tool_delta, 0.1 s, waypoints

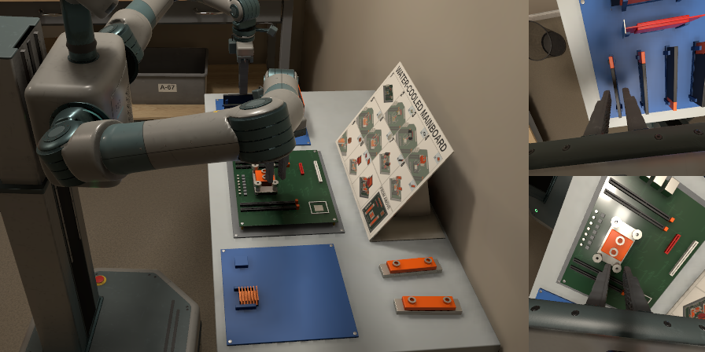R 61 927 1194, 0 100 0, 89 0 45, 24. L -34 940 1654, 0 100 0, 10 0 -99, 23. Base. Camera 1863, 2 61 79, 100 -4 0

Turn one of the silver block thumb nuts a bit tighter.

R501500510500500501500 L500501500 B500500500
